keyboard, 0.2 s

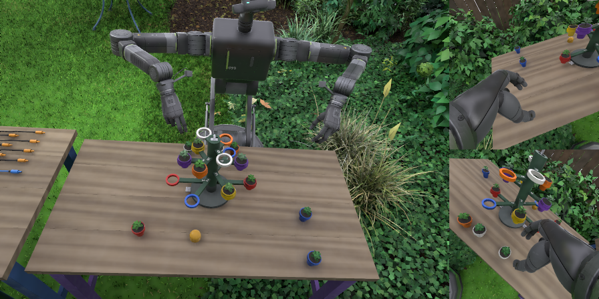R -121 817 865, 19 98 5, 28 0 -96, 60, tips 15 9 124, 24 84 125, 7 84 125, -10 41 66, -22 39 59. L 436 816 848, -42 91 -1, -1 0 100, 61, tips 15 -9 125, 24 -84 126, 6 -84 126, -10 -40 66, -21 -39 60. Base. Camera 998, 5 74 67, 100 -7 0

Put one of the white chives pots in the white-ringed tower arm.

R> d9 f39 w4 q2 x1
